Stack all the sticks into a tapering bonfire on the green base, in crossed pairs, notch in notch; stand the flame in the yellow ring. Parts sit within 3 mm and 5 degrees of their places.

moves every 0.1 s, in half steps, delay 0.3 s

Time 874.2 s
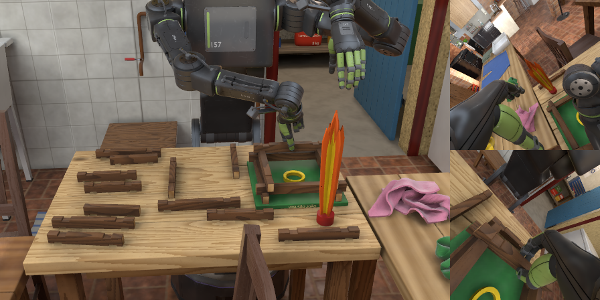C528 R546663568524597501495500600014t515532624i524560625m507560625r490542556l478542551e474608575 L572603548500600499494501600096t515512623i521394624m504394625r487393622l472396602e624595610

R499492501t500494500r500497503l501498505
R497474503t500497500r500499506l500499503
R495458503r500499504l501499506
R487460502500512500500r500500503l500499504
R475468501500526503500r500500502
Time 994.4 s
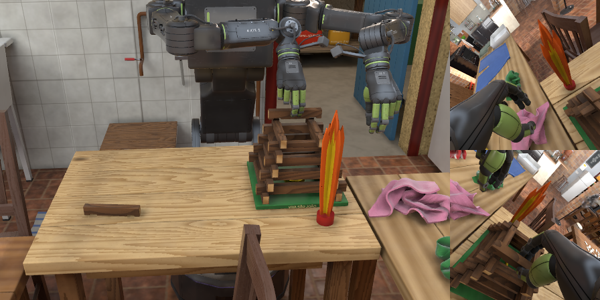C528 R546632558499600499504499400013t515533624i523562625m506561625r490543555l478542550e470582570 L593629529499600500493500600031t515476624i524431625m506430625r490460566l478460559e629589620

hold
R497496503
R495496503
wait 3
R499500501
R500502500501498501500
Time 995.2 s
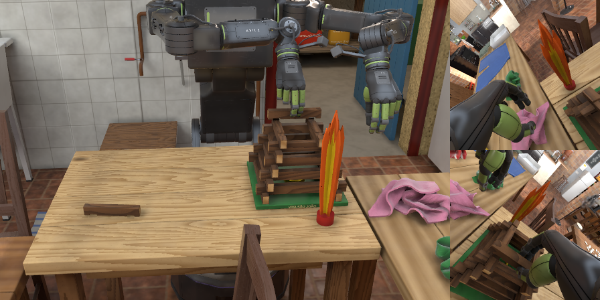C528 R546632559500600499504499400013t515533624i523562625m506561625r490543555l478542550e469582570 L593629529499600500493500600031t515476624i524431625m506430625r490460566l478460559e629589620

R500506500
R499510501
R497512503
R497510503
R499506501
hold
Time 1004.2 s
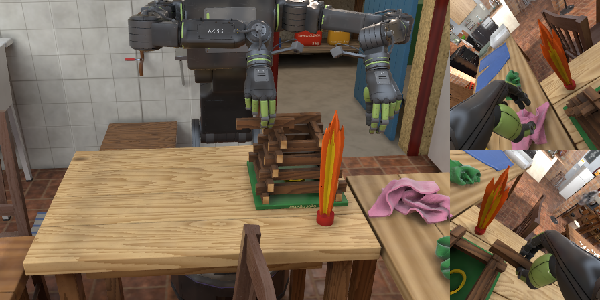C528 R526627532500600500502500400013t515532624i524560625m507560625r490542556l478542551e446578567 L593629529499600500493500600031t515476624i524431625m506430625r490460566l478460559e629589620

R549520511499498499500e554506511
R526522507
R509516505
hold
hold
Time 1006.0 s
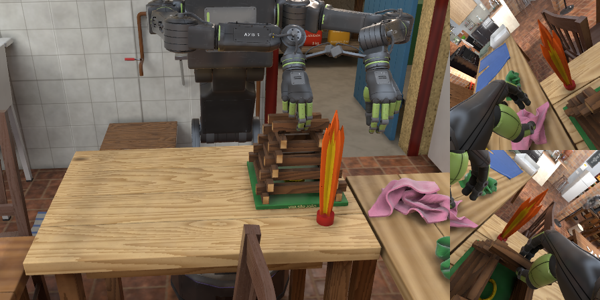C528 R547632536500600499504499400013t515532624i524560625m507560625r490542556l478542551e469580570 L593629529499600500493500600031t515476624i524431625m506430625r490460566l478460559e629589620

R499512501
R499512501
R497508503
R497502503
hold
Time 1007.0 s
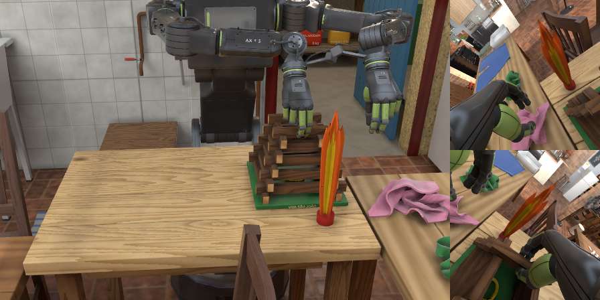C528 R547637536499600500504500400013t515532624i524560625m507560625r490542556l478542551e470583570 L593629529499600500493500600031t515476624i524431625m506430625r490460566l478460559e629589620

R497498503t500495500i500505500m500505500
R499492501t500493500i500508500m500510500r500500503l500499503 L499492501
R499474501t500495500m500507500r500499504 L497476500500502500500
R492456503r500499507l501498506 L494454500500504500500
R463448505l500499503 L488426495500508500500
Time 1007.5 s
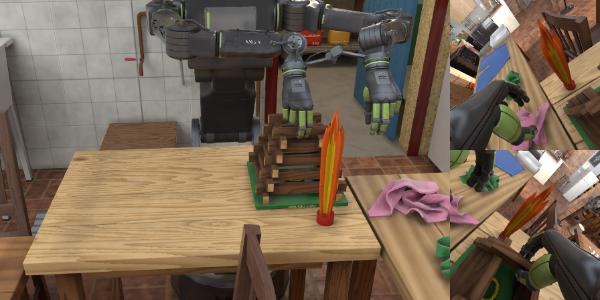C528 R547637536499600500504500400021t515528624i524564625m507564625r490542556l478542551e470585570 L593629529499600500493500600046t515484624i524423625m506423625r490460566l478460559e629589620

R432450507t500500501r500500504 L479408487500512500500
R406466509l500500502e413480486 L465404474500516500500
R392480510r500500502e399488490 L450412460499520499500
R386490513r500500502e395492497 L439424448499524499500
R386496513l500500502 L432438441500526500500
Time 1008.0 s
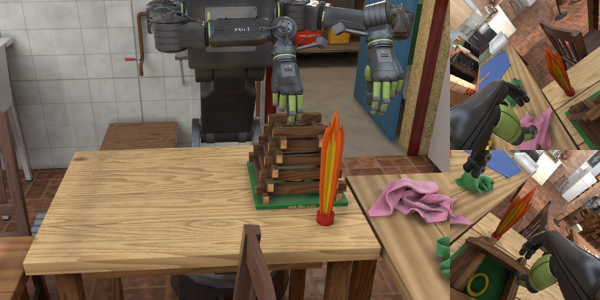C528 R538626537499600500504500400031t515524624i524569625m507570625r490540564l478540556e462580568 L590612527499600500500500600046t515484624i524423625m506423625r490460566l478460559e628585616

R386502513 L426456439500528500500
R389502513 L424468438499528499500
R389510513500498500500l501500501 L430488443499528499500
R392518513 L441504452499526501500
R409528512 L460520470499520501500
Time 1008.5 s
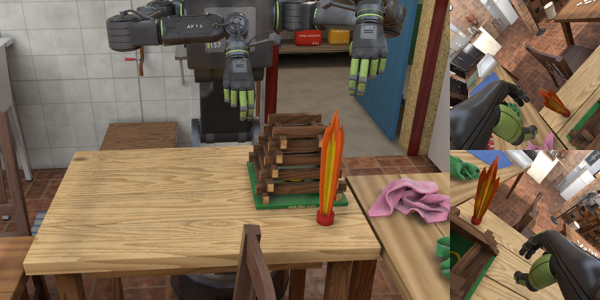C528 R507625540499600500504500400031t515524625i524569625m507570625r490540566l478539559e432579569 L572595511499600500525500597046t515484624i524423625m506423625r490460566l478460559e614578597

R427536510 L479526487497512500500
R456540507 L494516497497506500500
R480536504 L501504501500502500500
R495522503
hold
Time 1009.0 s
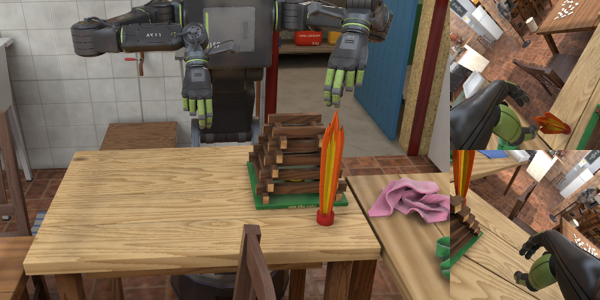C528 R483632542500600500505500400031t515524625i524569625m507570625r490541566l479539560e407584578 L561599501499600499542501591046t515484624i524423625m506423625r490460566l478460559e602579587

hold
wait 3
R501498501
hold
hold
hold
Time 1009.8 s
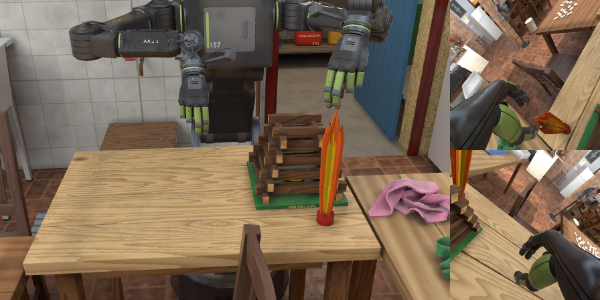C528 R481636542499600500505500400031t515524625i524569625m507570625r490541566l479539560e404587580 L561599501499600500543501590046t515484624i524423625m506423625r490460566l478460559e602579587

L499512504
L499530507499502501500e512514508
L499554504
L500568503
L500570503
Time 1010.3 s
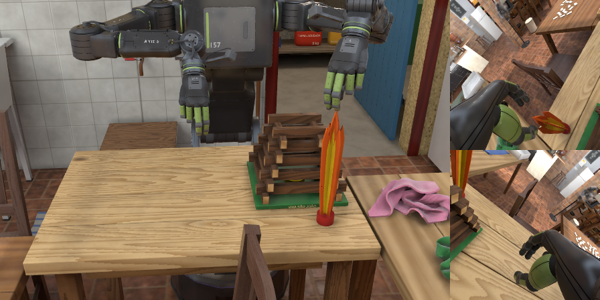C528 R482636542499600500505500400031t515524625i524569625m507570625r490541566l479539560e404587579 L561601501499600500543501590046t515484624i524423625m506423625r490460566l478460559e602580587

L499560504
L497544503
L497528503
L499512504
hold
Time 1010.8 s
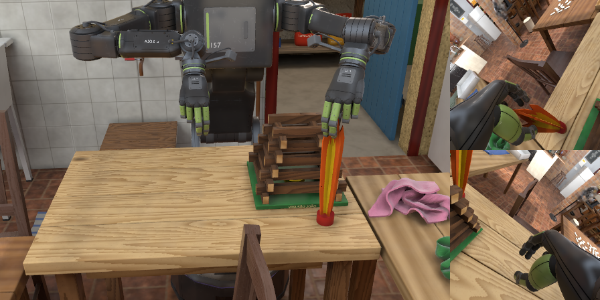C528 R482636542499600500505500400031t515524625i524569625m507570625r490541566l479539560e404587579 L561618502498600499543501590046t515484624i524423625m506423625r490460566l478460559e605588589

hold
L499498501t500493500i500505500m500506500
Lt500487500i500511500m500512500
Li500511500m500512500
Lt500489500i500511500m500512500
Lt500496500i500505501m500501500
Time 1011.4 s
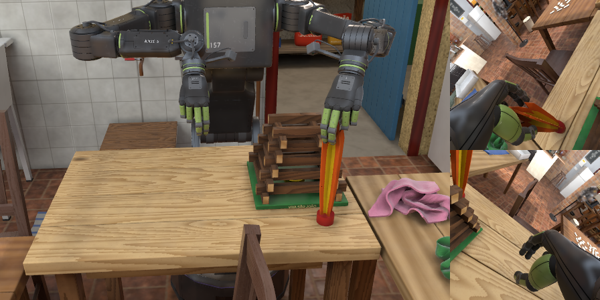C528 R482636542499600500505500400031t515524625i524569625m507570625r490541566l479539560e404587579 L561621502498600499543501590044t515483624i524424625m506424625r490460566l478460559e606590590

Lt501496499i499501500m500502499r500500499
Lt501491497i499502499m500504498r500500497l501500498
Lt501488496i499505498m500507498
L499494501r500500497l501500497
L499478501t500492498i499506499r500500497
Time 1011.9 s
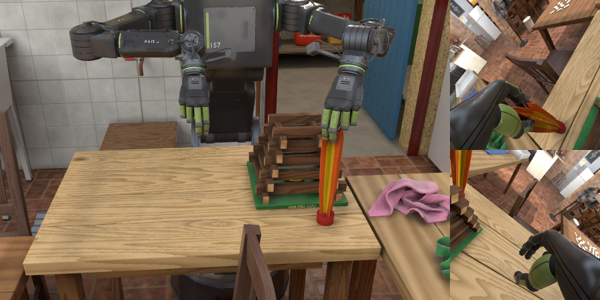C528 R482636542499600500505500400031t515524625i524569625m507570625r490541566l479539560e404587579 L561621502498600499543501590019t515470624i524436626m506436625r490460566l478460559e606590589

R500496503 L500456503m499505498l501500498
L499430504r500500497l500500498
L497408506t501490497i500505498m499506498l500500498e487452491
L495394512500502500500t501488497i500506498r500499497l500500498e484444488
L494390519t501486496m500507498r500499497l500499498e486446495
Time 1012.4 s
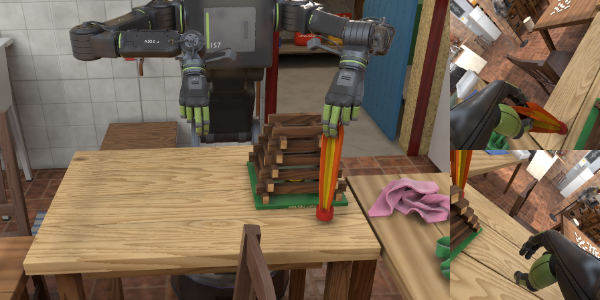C528 R482636542499600500505500400031t515524625i524569625m507570625r490541566l479539560e405587579 L561617501498600499543501590015t515468624i523437625m507438625r490460562l479460556e605588589

L490390529499504499500t501485495i500507498l500499498
L487400542501508499500m499507497r500499498l500499498
L482402556500510500500
L480412568500512500500
L477422579501514499500r499498499l500499499
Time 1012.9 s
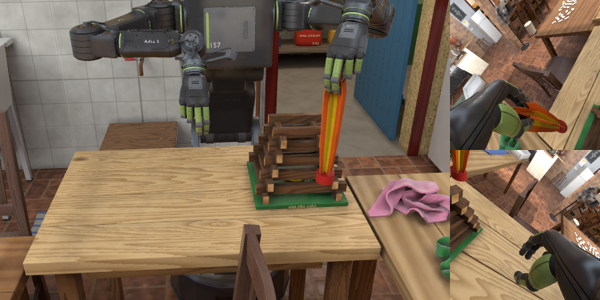C528 R482636542499600500505500400031t515524625i524569625m507570625r490541566l479539560e405587579 L560590505499600499545502589014t515467624i523438625m507438625r490460558l478460553e603575588

L474432586500514500500e514470518
L473446594500516500500e520476523
L471458598501516501500
L472472591501516501500
L475484579500514500500
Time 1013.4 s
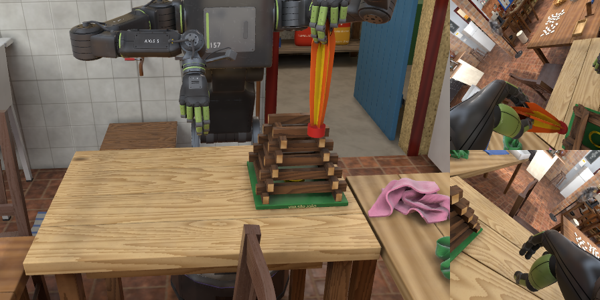C528 R482636542499600500505500400031t515524625i524569625m507570625r490541566l479539560e405587579 L554568524499600499555502583014t515467624i524438625m506438625r490458556l478458551e605565592

L482500559503510500500
L489510536503506500500
L494508516501504501500
hold
hold
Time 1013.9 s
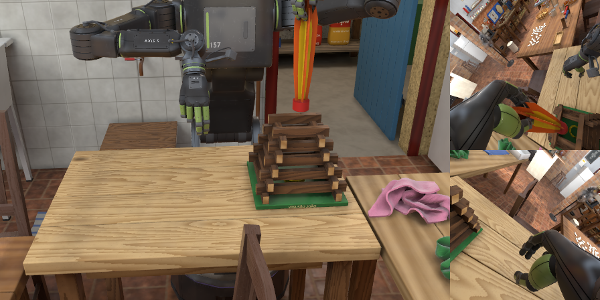C528 R482636542499600500505500400031t515524625i524569625m507570625r490541566l479539560e405587579 L547562546499600499566502575014t515467624i524438625m506438625r490457556l478458551e610564597

L499498504
hold
L500500503
L499516504499500499500t500486496m500508497
L499538504496502499500
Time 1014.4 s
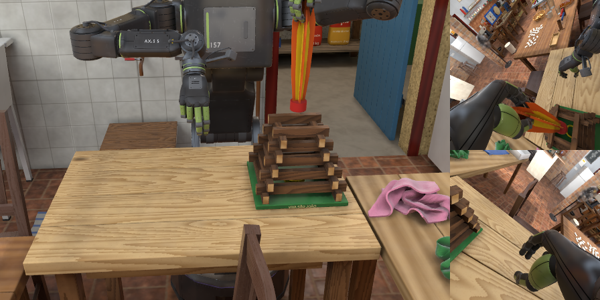C528 R482636542499600500505500400031t515524625i524569625m507570625r490541566l479539560e405587579 L547563548499600499567501574014t515467624i524438625m506438625r490457556l478458551e611565597

L500558506
L500574506e527536518
L500588503
L500598503
L499604504
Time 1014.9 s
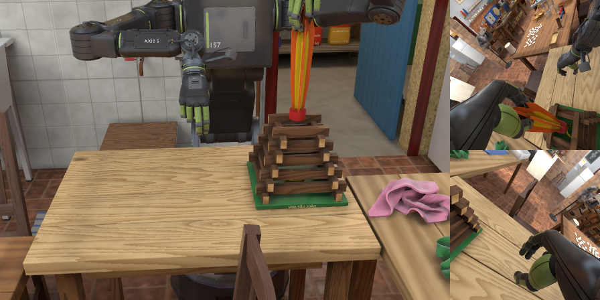C528 R482636542499600500505500400031t515524625i524569625m507570625r490541566l479539560e405587579 L547571548499600497568502573014t514467624i524438625m507438625r490457556l478458551e614570599

L499602504
L499592504
L497578503
L497558503500502500500
L499536501
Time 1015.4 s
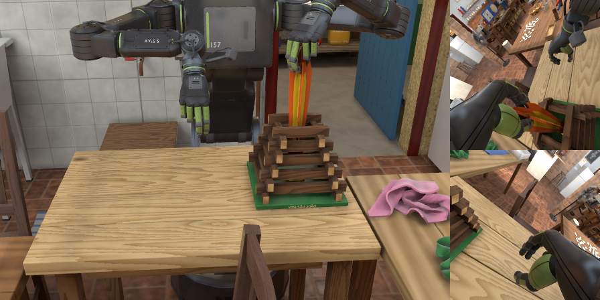C528 R482636542499600500505500400031t515524625i524569625m507570625r490541566l479539560e405587579 L547598548499600498567502574014t514467624i524438625m507438625r490457556l478458551e621583605

L499516501t502486495i499506498
hold
L499498504
hold
L499498501
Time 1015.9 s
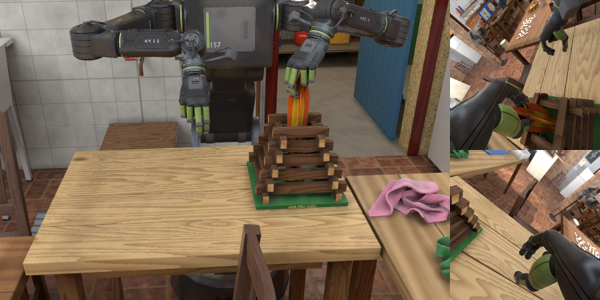C528 R482636542499600500505500400031t515524625i524569625m507570625r490541566l479539560e405587579 L547613548499600498568502573014t514467624i524438625m507438625r490457556l478458551e623589608

L499500499500496500500
L500502497500494500500
L499506499
L499508501
L499508501
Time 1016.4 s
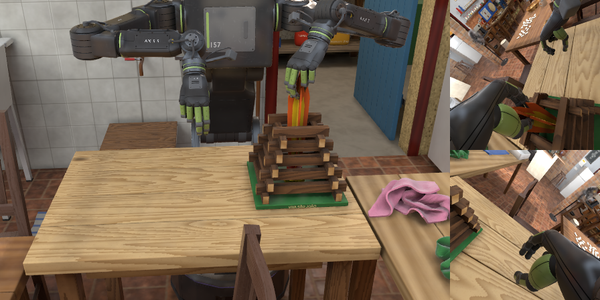C528 R482636542499600500505500400031t515524625i524569625m507570625r490541566l479539560e405587579 L547613548499600498567502574014t515467624i523438625m507439625r490457556l478458551e623589608

L500508503
L500508503
L499508501
L499508501
L497506503
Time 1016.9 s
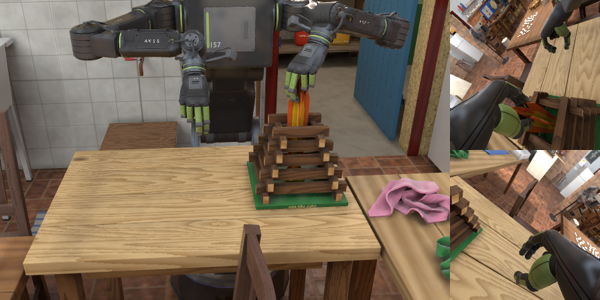C528 R482636542499600500505500400031t515524625i524569625m507570625r490541566l479539560e405587579 L547616548499600498566502575014t515467624i523438625m507439625r490457556l478458551e623590608

hold
hold
hold
L499500501t501493498i500503499m499504498
Lt500499500i500500501m500501500
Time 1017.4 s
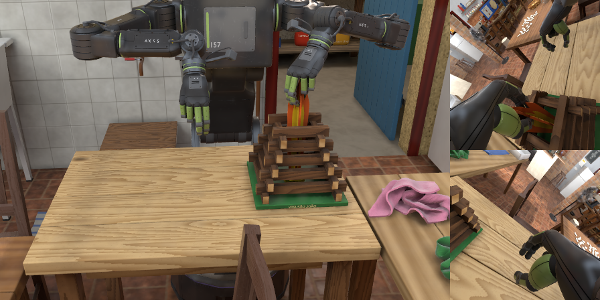C528 R482636542499600500505500400031t515524625i524569625m507570625r490541566l479539560e405587579 L547618548499600498566502575014t515467624i523438625m507439625r490457556l478458551e623591609

Lt500502500i500498500m500498500
Lt500504500i500496500m500496500
Lt500511500i500489500m500488500r500501502l500501501
Lt501516500i500483500m500483500r501503503l501503503
Lt501512500i500489500m500488500r500502506l500501504
Lm500495500r500501504l501501503
Lt500501500r500500503l500499504
Lr500500502l501501505
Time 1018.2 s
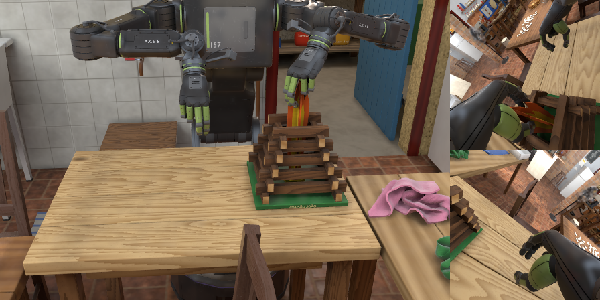C528 R482636542499600500505500400031t515524625i524569625m507570625r490541566l479539560e405587579 L547618548499600498566502575035t515478624i523427625m507428625r490459557l478459552e623591609

L499488501r500500502
L499472501r500500502e500482497
L499450501r500500502
L500428500r500500502
L502416504499500499500r500500502
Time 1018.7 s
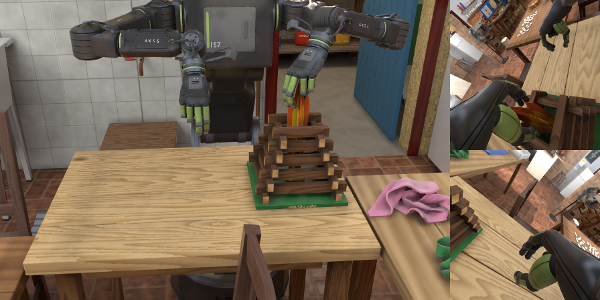C528 R482636542499600500505500400031t515524625i524569625m507570625r490541566l479539560e405587579 L547618548499600498566502575047t515484624i523422625m507422625r490460563l479461559e623591609

L503408508
L513414522
L525428541
L539446559
L546462571
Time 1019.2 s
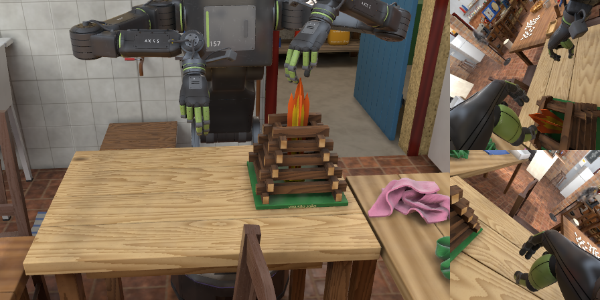C528 R482636542499600500505500400031t515524625i524569625m507570625r490541566l479539560e405587579 L548599548500600497566503575047t515484624i523422625m507422625r490460566l479461560e621583606

L546478568
L539488559
L525494541
R497500500
L500498503
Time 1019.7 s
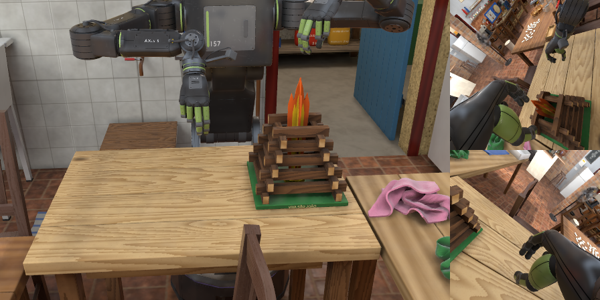C528 R482636542499600500505500400031t515524625i524569625m507570625r490541566l479539560e405587579 L558586563500600496566503575047t515484624i523422625m507422625r490460566l479461560e628579617

L497498500
hold
hold
hold
hold
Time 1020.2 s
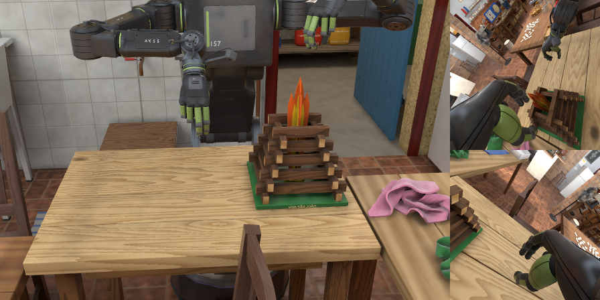C528 R482636542499600500505500400031t515524625i524569625m507570625r490541566l479539560e405587579 L561585568500600497566503575047t515484624i523422625m507422625r490460566l479461560e630579622

hold
hold
hold
hold
hold
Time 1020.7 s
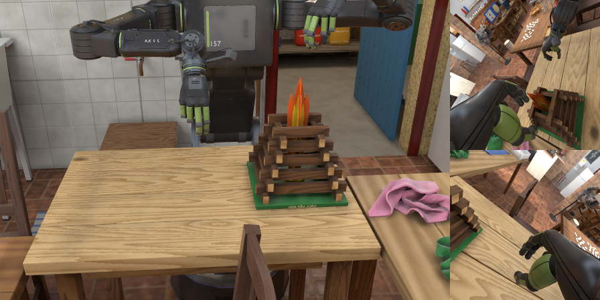C528 R482636542499600500505500400031t515524625i524569625m507570625r490541566l479539560e405587579 L561585568500600497566503575047t515484624i523422625m507422625r490460566l479461560e630579622

hold
hold
hold
hold
hold
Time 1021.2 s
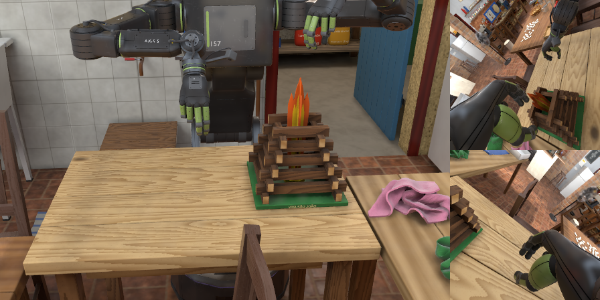C528 R482636542499600500505500400031t515524625i524569625m507570625r490541566l479539560e405587579 L561585568500600497566503575047t515484624i523422625m507422625r490460566l479461560e630579622

done
